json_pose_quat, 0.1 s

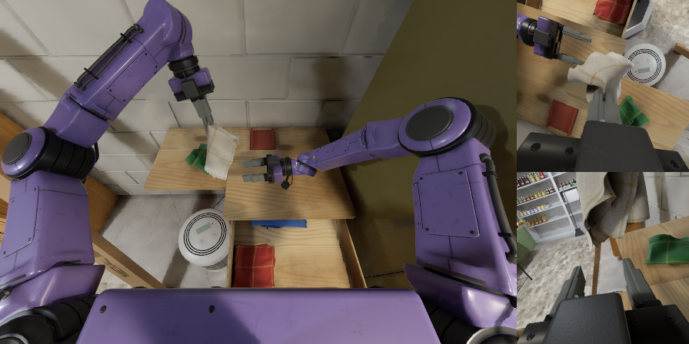R 483 40 1034, -1 99 -16, 100 0 -8, 55. L 535 145 1213, -21 -21 -96, -17 97 -18, 3. Base. Head 0 54. Camera 123 0 1530, 58 0 -81, 0 -100 0
{"right": {"position": [0.483, 0.040, 1.034], "rotation": [0.480, -0.557, -0.518, -0.436], "gripper": 0.055}, "left": {"position": [0.535, 0.145, 1.213], "rotation": [0.111, 0.073, -0.986, 0.098], "gripper": 0.003}, "base": [0.000, 0.000, 0.000], "head": [-0.001, 0.949]}

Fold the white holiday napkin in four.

{"right": {"position": [0.476, 0.057, 1.035], "rotation": [0.532, -0.563, -0.476, -0.418], "gripper": 0.050}, "left": {"position": [0.535, 0.144, 1.214], "gripper": 0.005}, "head": [-0.001, 0.946]}
